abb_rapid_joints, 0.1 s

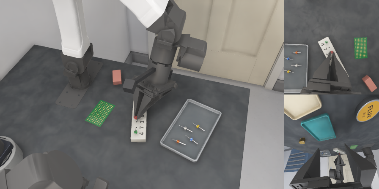R joints 45 -8 124 34 72 -32, 266 -54 85, 12 55 -83, -99 16 -4, 75. L joints -3 7 124 59 65 63, 285 207 46, -13 -42 -90, -93 36 -4, 7. Camera 445 -138 579, -25 59 -77, 94 33 -5
T_ROB_R: MoveAbsJ [44.8,-8.1,123.7,34.5,72.4,-32.2], vmax, fine, tool0;
T_ROB_R: g_MoveTo 75.0;
T_ROB_L: MoveAbsJ [-3.4,6.6,124.4,58.7,65.4,62.9], vmax, fine, tool0;
T_ROB_L: g_MoveTo 6.6;

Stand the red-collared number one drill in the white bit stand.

T_ROB_L: MoveAbsJ [-3.4,7.5,124.4,58.8,65.2,62.9], vmax, fine, tool0;
T_ROB_L: g_MoveTo 0.0;
